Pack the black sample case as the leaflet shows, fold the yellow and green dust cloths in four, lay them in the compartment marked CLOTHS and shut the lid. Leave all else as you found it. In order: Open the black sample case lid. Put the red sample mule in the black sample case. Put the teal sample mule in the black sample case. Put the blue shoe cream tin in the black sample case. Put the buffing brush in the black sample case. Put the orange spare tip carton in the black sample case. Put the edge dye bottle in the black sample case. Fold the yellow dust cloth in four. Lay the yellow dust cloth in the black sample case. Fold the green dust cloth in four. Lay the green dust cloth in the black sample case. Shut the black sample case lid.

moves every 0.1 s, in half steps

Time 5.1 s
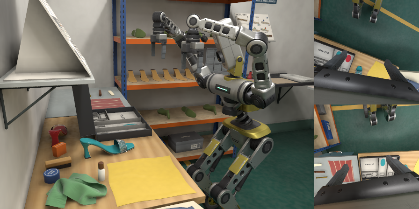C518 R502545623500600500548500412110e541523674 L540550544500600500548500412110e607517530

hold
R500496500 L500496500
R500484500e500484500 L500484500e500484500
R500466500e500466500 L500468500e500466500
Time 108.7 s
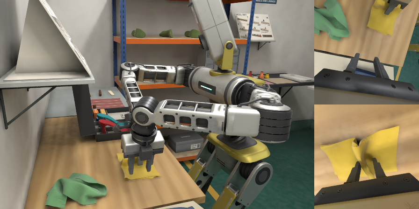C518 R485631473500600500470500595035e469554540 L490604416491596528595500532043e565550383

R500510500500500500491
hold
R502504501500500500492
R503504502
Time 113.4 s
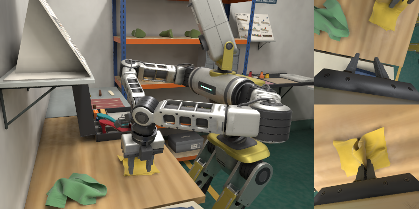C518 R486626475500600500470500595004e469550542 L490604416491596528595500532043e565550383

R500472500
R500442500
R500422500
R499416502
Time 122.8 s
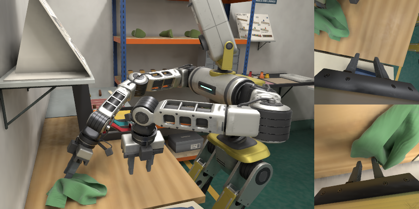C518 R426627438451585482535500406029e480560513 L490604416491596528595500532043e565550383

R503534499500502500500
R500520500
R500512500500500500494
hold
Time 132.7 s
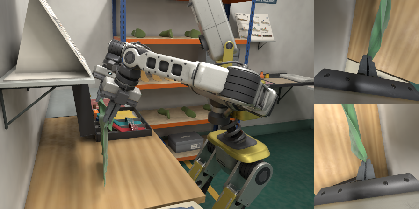C518 R446572483470590469413461470002e473533570 L463572433457590507587539529003e549533395

hold
hold
hold
hold
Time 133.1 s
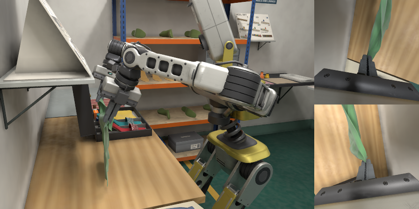C518 R446572483470590469413461470002e473533570 L463572433457590507587539529003e549533395

R517520507 L516520505
R536542514 L533542510
R547556518 L547556515
R554560519498500499500 L552560518
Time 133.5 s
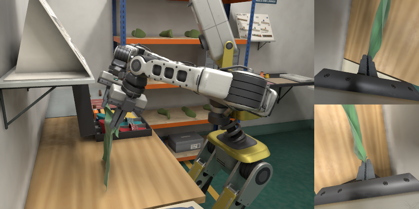C518 R451578484470590469413461470002e473535574 L467578435457590507587539529003e553535392

R556562519 L555564518
R556562519 L556564519499500497500
R556562519502500497500 L556562519500500496500e522514485
R558564520503500495500e498514508 L558562520501500494500e520514489
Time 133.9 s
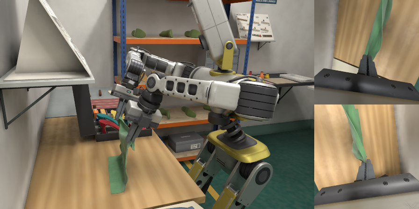C518 R464593489471591469412462470002e473540578 L481593439458591507588538529003e558540388

R558560520502500492500 L560560521502500492500e517520487
R560558521503500490500 L561560522503500490500e513520489
R561560522505500487500 L562558520505500487500e512518491
R564560521506500485500 L562558520506500485500
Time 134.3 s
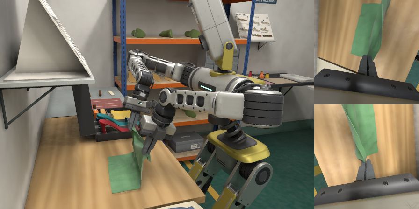C518 R475604493476593471411467470002e473543579 L492604443463593508590533530003e561544386

R566556522506500482500 L564556521506500482500
R568554523507500481500 L568556523508500479500
R568556526509500477500 L569554524509500477500
R566556522508500474500 L566556522508500474500
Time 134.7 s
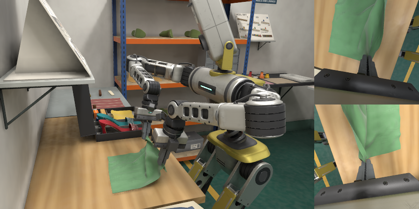C518 R491618498491597476407483468002e471550577 L508618448478597514593516532003e562549384

R548554516508500474500e496526491 L548556516508500474500
R529550510509500477500 L529550510509500477500
R511530504505500484500 L513530505505500487500
R503510502 L503510502
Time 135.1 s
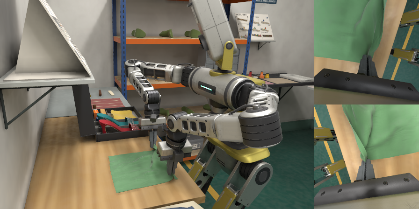C518 R499628501506598481405500468002e470555576 L516628451493598519595500532003e560554385

R502500501500500500500 L500500500
hold
hold
hold
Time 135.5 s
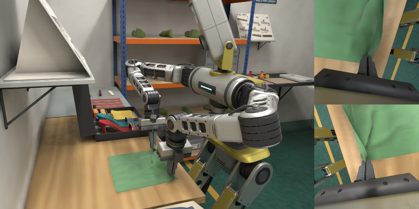C518 R499628501506598481405500468002e470555576 L516628451493598519595500532003e560554385

R500500500500500500528 L500500500500500500527
hold
hold
hold
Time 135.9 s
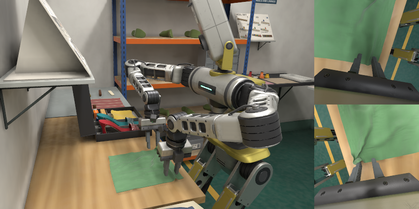C518 R499628501506598481405500468030e470555576 L516628451493598519595500532030e560554385

R500496500 L500496500
R496478502 L500478496e503482502
R492460502500500500504 L496460491500502500505
R476460489498502499500 L477460487
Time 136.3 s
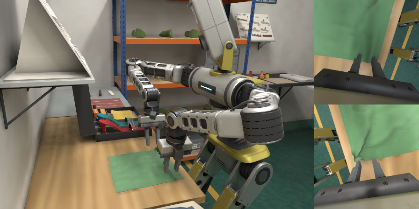C518 R498624501506598481405500468034e471552578 L515624450493598519595500532035e562551384

R461468471498502499505 L453468485503502499504
R451478458498502499500 L436478484503502499500
R449486452498502499503 L433486484502502501503
R457492459498502499500 L443492486502502501500
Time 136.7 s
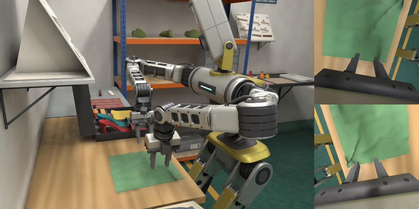C518 R489618493507598480405500470042e470551574 L503618446494598520595500530042e558550386

R466494467497502501500 L457494491502502501500
R480496482 L475496495
hold
hold
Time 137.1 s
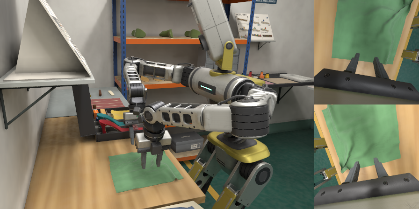C518 R484617489507597478405500470042e469551571 L497617445494598521596500529042e555550388

hold
hold
R499522502 L501524498
R498544503502500501500e498514492 L501546498
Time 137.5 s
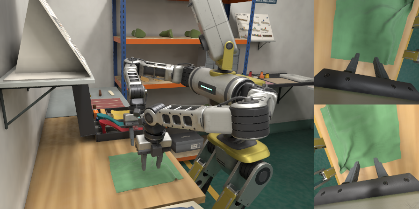C518 R484619489506597478405500470042e469552571 L498619445493598521596500529042e555551387

R498552503e498516492 L501550498e492516502
R497542501 L501542498
R500534500 L500534500
R502530501 L500530500
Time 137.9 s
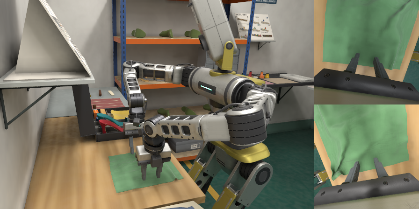C518 R484629489506598479405500470042e469555569 L498629445494598521596500529042e553554388

R500520500 L500520500
R500512500500500500490 L500512500500500500490
R499506502 L501506498
R498504503500500500490 L502504497500500500490
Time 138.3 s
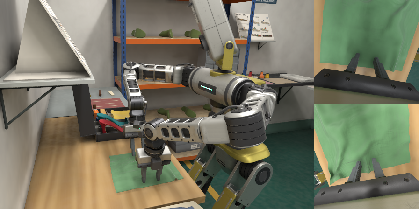C518 R484631489506598479405500470022e468557569 L498631445493597521596500529042e553556388

hold
R500504504500500500490 L501504494
R499504506 L501504494498500499490
R499504506503500499494 L501506494498500499490
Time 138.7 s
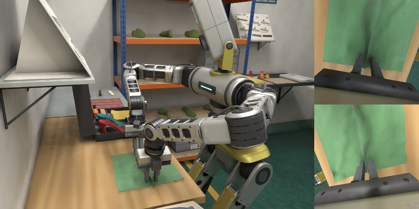C518 R483631490506597478405499470004e469557570 L498631444493598521596500529022e554556388

R497504505503500499494 L502504497500500500490
R498504503 L502504497501500498490
L502506497501500498491
L501506498500500500494
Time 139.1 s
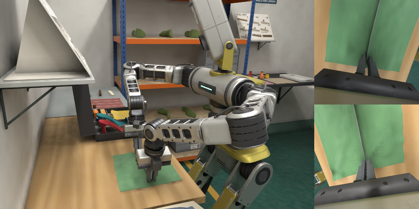C518 R483631490506598479405500470003e469557570 L498631444494597522596500529004e554556387

hold
hold
hold
R501476505 L504478500
R507448508 L510448503499498497500
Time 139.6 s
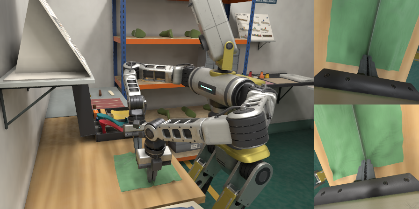C518 R483630491507598479405500470003e469556571 L498630444494597521596500529003e555555387

R516424512500500500495 L516424512498498499495
R524418518502500501500 L526418519
R529416521e512452519 L531416522498500499500e513452501
R531418522503498499500 L533416523498498496500
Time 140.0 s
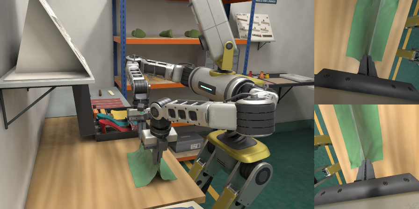C518 R488613494506598480405499470002e471548575 L503613447494598520595500530002e558547387

R536420525506498494500 L538420526500498493500
R540432527507498488500 L543432529503498488500
R528462523509498473500 L530462524509500473500
R507496516514498460500 L509496517514500460500
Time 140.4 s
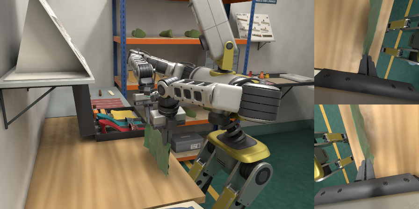C518 R495599499512598483405506469002e473542579 L511599452500598521595493531002e558541388

R473526498514498460500 L474526501514500460500
R447544483511498469500 L447544483509500468500
R432548477508500479500 L433548475506500478500
R428548477505502484500e486528460 L429548475505500484500
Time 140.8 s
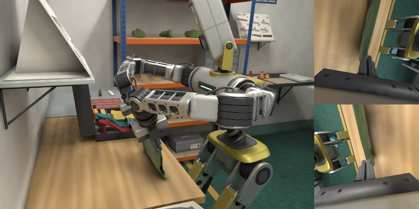C518 R486606497539592493411536470002e470550573 L502606451527591530589464529002e546548393

R428550477504500489500e488524456 L428550477503500490500
R431554476502500492500 L430554478502500492500
R432558477503500495500 L432560477501500494500
R436560479 L437562477
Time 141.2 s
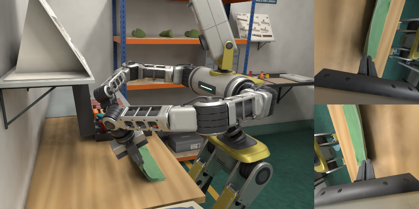C518 R471617492546588495414543471002e468557563 L487617446534588532586456528002e534556402

R445556482500500500500 L446558481500498500500
R458548485 L458548485
R477528491 L475528490
hold
